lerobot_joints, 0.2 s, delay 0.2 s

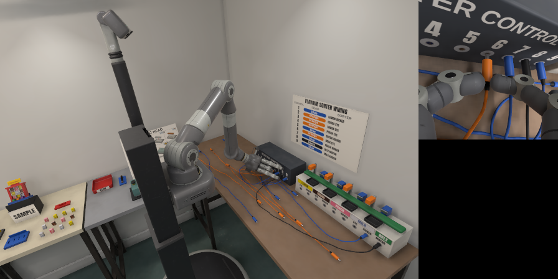R joints -26 58 3 119 79 -63 66, 609 81 43, 68 -42 -60, -13 -87 47, 5, tips 0 -16 158, 30 95 176, 0 12 160, -30 95 176. Torso joints 844. Base. Camera -148 -779 882, 36 82 -45, 88 -46 -14
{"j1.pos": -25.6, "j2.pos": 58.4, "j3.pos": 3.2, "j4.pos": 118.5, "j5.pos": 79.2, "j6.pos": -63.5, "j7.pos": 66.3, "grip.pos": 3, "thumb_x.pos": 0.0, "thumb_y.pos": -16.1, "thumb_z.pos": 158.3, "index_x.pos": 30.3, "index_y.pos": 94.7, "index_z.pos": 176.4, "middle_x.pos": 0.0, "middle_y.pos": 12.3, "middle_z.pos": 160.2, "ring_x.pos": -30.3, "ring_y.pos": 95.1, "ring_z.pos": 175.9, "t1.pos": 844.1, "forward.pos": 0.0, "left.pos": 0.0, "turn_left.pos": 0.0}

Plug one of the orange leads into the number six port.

{"j1.pos": -28.1, "j2.pos": 62.0, "j3.pos": 0.4, "j4.pos": 120.5, "j5.pos": 73.0, "j6.pos": -72.7, "j7.pos": 79.5, "grip.pos": 0, "thumb_x.pos": 0.0, "thumb_y.pos": -9.0, "thumb_z.pos": 154.1, "index_x.pos": 30.3, "index_y.pos": 94.9, "index_z.pos": 176.0, "middle_x.pos": 0.0, "middle_y.pos": 1.9, "middle_z.pos": 154.5, "ring_x.pos": -30.3, "ring_y.pos": 95.1, "ring_z.pos": 175.8, "t1.pos": 844.1, "forward.pos": 0.0, "left.pos": 0.0, "turn_left.pos": 0.0}
